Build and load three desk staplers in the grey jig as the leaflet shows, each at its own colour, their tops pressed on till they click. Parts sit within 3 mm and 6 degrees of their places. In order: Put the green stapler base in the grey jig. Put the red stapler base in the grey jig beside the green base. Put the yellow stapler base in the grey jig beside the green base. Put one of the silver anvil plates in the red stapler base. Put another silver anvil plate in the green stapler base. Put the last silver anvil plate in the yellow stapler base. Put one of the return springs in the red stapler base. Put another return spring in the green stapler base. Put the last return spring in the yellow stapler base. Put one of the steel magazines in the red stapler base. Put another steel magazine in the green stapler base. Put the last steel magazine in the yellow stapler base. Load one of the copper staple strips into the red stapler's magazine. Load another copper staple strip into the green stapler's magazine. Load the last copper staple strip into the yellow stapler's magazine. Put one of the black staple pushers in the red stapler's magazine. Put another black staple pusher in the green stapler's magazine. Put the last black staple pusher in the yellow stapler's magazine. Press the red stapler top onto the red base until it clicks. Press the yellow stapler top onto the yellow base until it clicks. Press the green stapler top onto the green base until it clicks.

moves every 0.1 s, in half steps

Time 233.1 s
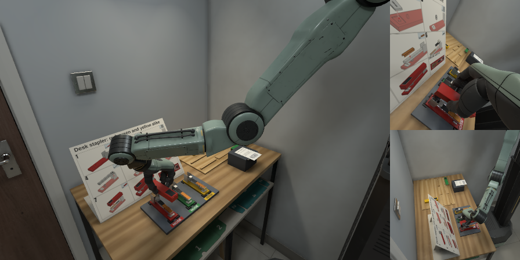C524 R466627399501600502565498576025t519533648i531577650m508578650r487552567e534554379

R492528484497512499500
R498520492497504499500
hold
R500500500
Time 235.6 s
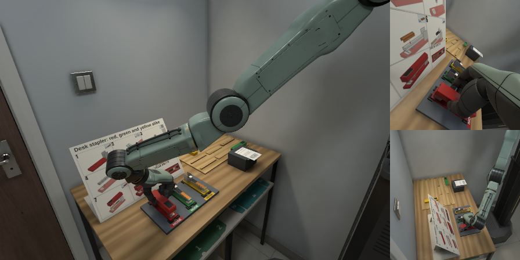C524 R465637397502600503570497572025t519533648i531578650m507578649r487552567e523544377

R503526501
R503530501
R504530503
R505530502
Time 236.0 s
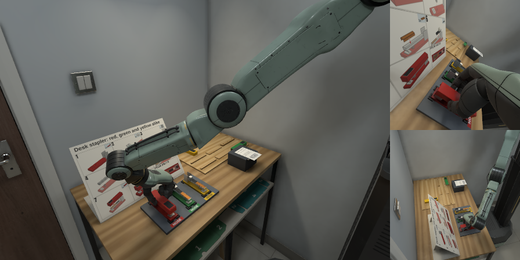C524 R465638397501600503570497572025t519534648i531578650m507578649r487552567e520541377

hold
hold
R503516501t503526492i498487496m500488496
R503504501t501508498i500496499m500496499
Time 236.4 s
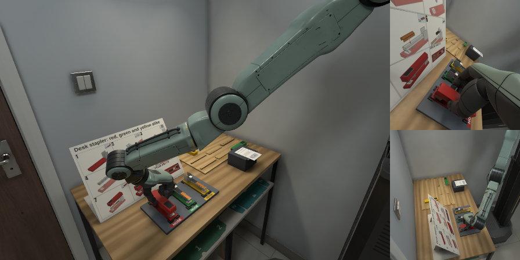C524 R465637397502600502570497572026t519534648i530578650m508579649r487552567e521542377

R503502501t500499500i501500500m499500500
Ri500501500m499500500
Rm500501500
Rt500500499i499501500
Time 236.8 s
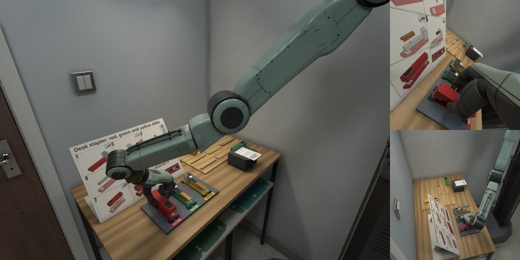C524 R465638397502600502570497572030t519531648i531580650m507580650r487552567e524545377

Rt500498500i500503500m500503500
Rt500494500i500506500m500507500r500498504
Rt501493501m501506500r500497507
Rt501496501m501503500r500497508
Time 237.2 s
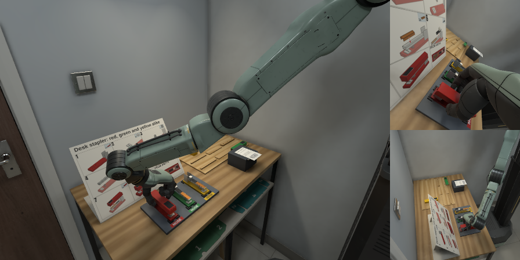C524 R466638397502600502570497572042t519525648i530586650m508587650r487549573e524545377

R500486500t501500500r500499507
R500464500t500501500i500501500r500500505
R503452510t500501500
R514458540501500502500
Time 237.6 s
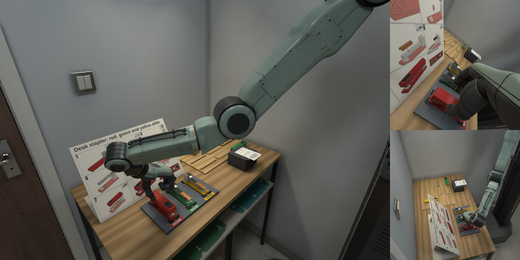C524 R466630399502600502569497572042t519525649i531587650m508587650r487548579e528549378

R526470575505500504500r500500501
R537482600508498507500
R545488614509498509500
R549494619510498510500
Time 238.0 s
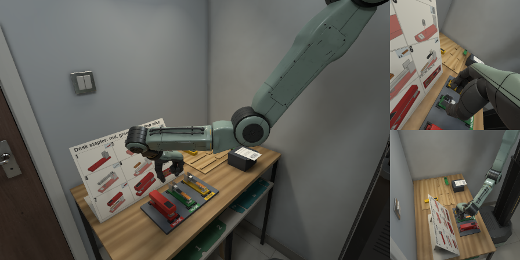C524 R474626421496600507569498573042t520525649i531587650m508587650r487548580e542559386

R552498620513498511500
R551502618514498513500
R549504619514498513500
R549506619513496511500
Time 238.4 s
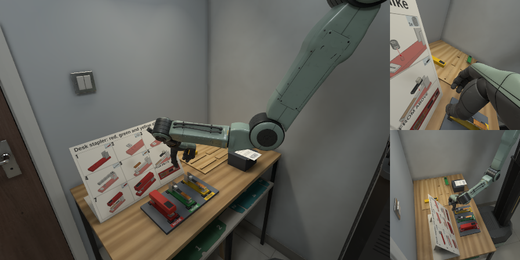C524 R483626444487598514568498574042t520525649i531587650m508587650r487548580e556567392

R548508620513496511500
R542510622514498513500
R536512623514498513500
R530514625513498511500
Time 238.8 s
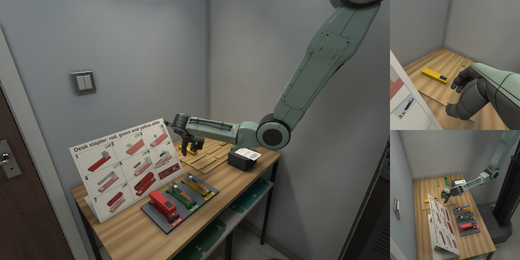C524 R492629474477595522566498575042t520525649i531587650m508587650r487548580e565569397

R519518626512498510500
R503522625510498510500
R487526616509500509500
R475526595508500507500
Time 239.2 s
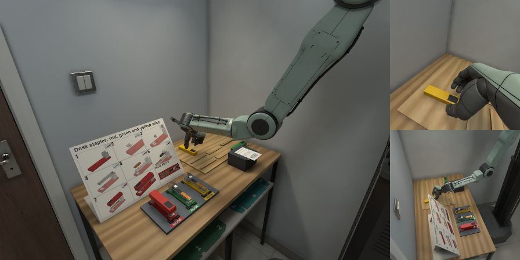C524 R492634500471592527565498576042t520526649i531587650m508587650r487548580e561566408

R472526567
R481528537504500503500
R491522516
R497514504
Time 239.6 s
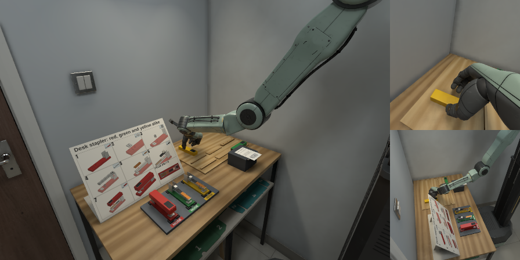C524 R488639507470591529565498576042t520526649i531587650m508587650r487548580e553560416

hold
hold
R500510500
R502522499
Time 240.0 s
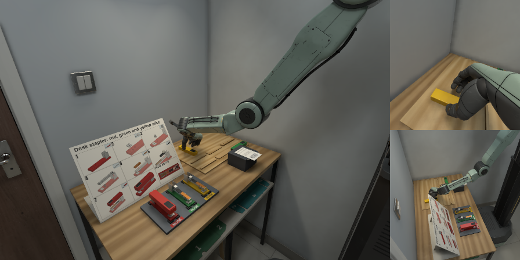C524 R488641507470591529565497576042t520526649i531587650m508587650r487548580e552559416

R502524499
R500522500
R500514500
R500508500
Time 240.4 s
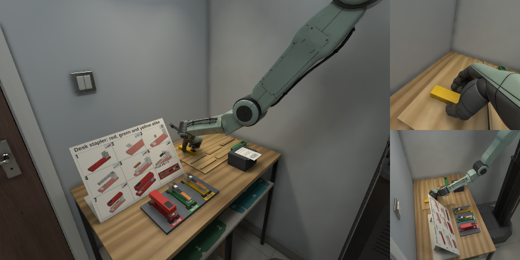C524 R488645507470591529565497576042t520526649i531587650m508587650r487548580e550557418

hold
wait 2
Rt500503500i500497500m500497500
Rt500505500i500495500m500495500
Ri500495500
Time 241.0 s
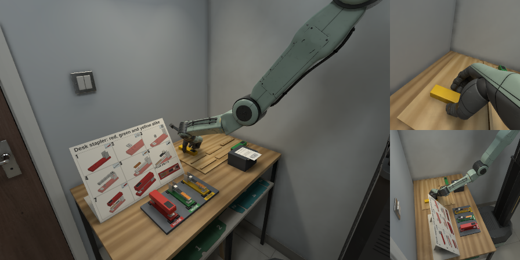C524 R488645507470591529565498576036t520528649i531584650m508584650r487548580e550557418

Rt500504500i500495500m500495500
Rt500504500i500495500m500495500
Rt500504500i500495500m500495500
Rt500506499i500497499m500498499
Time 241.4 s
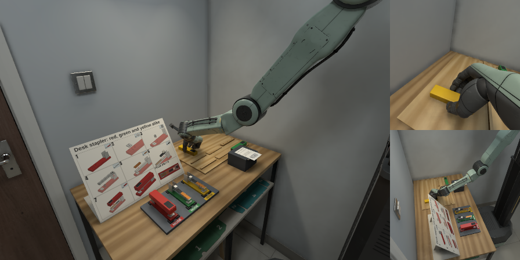C524 R488645507470591529565498576029t520531649i531579650m508579650r487548580e550557418

Rt502520494i499491497m500492496r500500497
Rt503533488i498485495m499486494r500500496
Rt504536486i498483494m499484493
Rt504536487i497481494m499482493r500500497
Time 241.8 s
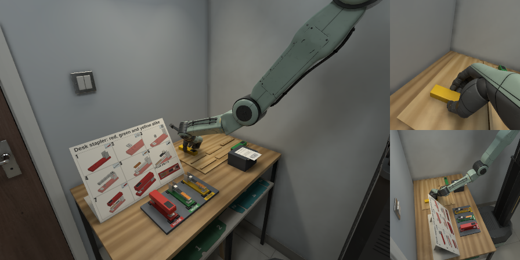C524 R488645507470591529565498576026t520534648i531579650m508579649r487548576e550557418

Rr500500497
Rr500500497
Rt504536486i498481494m499483493r500501497
Rr500501497
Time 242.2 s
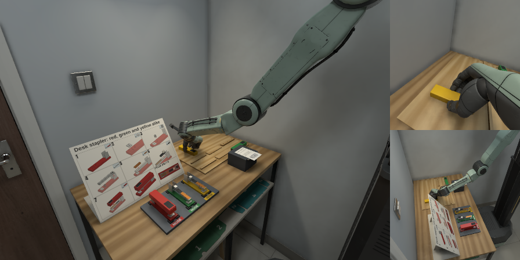C524 R488645507470591529565498576025t520534648i530578650m508578649r487549572e550557418

R500492500
R500476500r500501497
R506466490
R518466475
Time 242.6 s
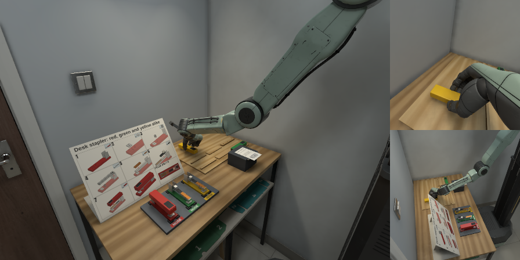C524 R488641506470591529565498576025t520534648i530578650m508578649r487550569e553560416

R529468462r500502499
R534468444
R532472424501502502500
R529474410
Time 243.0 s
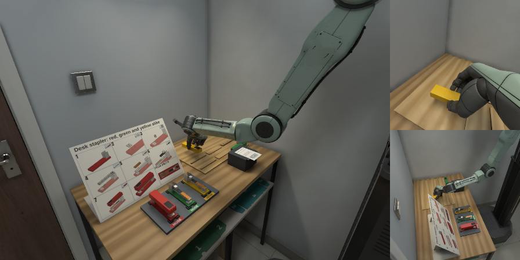C524 R495634494469591529565498576025t520534648i530578650m508578649r487552568e566568404

R523474397500502500500
R517476387
R510480379500502500500
R505484377
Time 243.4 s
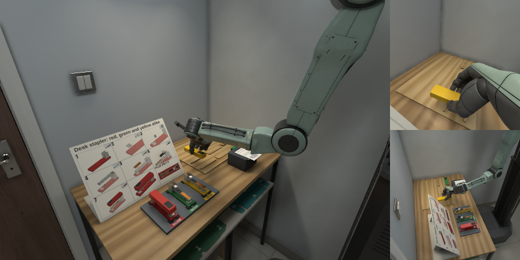C524 R499628470469590530566498575025t520534648i530578650m508578649r487552568e578573392

R502486379499502498500
R499488378499504498500
R496492378
R497498384
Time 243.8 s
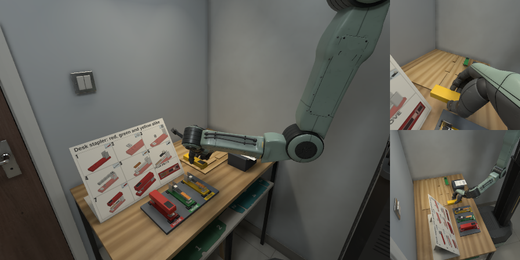C524 R500626443470590531568497573025t520534648i530578650m508578649r487552568e583574386

R498508402497502499500
R499514426
R498520458
R500524482
